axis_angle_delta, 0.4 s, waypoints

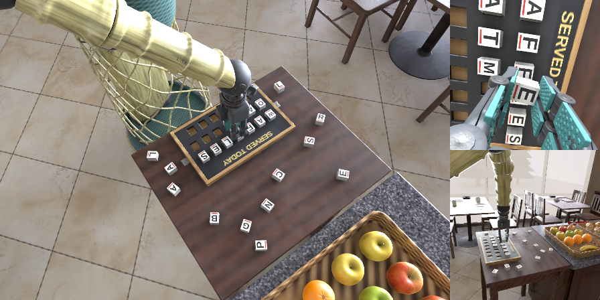R 650 -199 955, 1 0 -100, 89 -46 1, 29. Base. Camera 950 -596 1768, -31 35 -89, 80 60 -4

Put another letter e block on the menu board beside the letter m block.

position: -6.3 -1.2 -1.8; rotation: 0.01 0.09 1.00 8.3; gripper: 2.1
base: 0.0 0.0 0.0
